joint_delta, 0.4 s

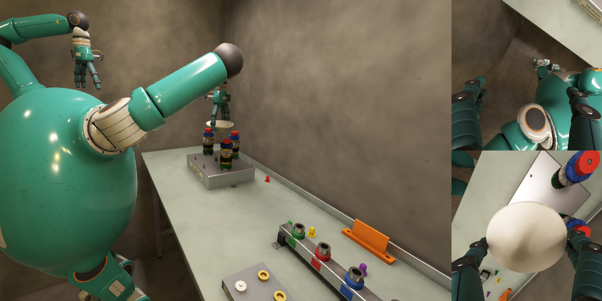R joints 124 57 -104 82 122 -84 33, 511 -181 279, 1 0 -100, 98 17 1, 116, tips 0 -67 146, 12 65 147, -12 65 147. L joints 35 137 20 119 -25 101 -45, 189 266 427, 0 0 -100, 0 -100 0, 126, tips 0 75 145, 12 -74 147, -12 -74 147. Torso joints 482. Base. Camera -280 -740 489, 79 52 -33, 56 -83 3

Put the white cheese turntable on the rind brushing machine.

R501499500500500500501485t500527503i500480503m500478503 L501498498500498502500500 B513445594
